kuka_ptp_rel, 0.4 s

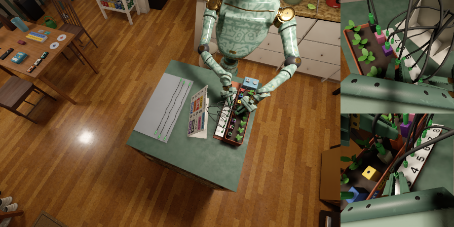R joints 58 1 -79 61 47 -46 41, 573 115 955, 53 48 -70, 66 -75 -1, 12. L joints 65 33 -73 66 92 -43 -6, 655 174 1005, 54 -46 -71, -65 -76 0, 12. Torso joints 450. Base. Camera 1268 0 2093, -36 -24 -90, -39 92 -9

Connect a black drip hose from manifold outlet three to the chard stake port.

R: PTP_REL {A1 -0.47, A2 -0.78, A3 -0.28, A4 -2.16, A5 -0.38, A6 1.79, A7 -1.16}
R: GRIP(0.5)
L: GRIP(0.0)
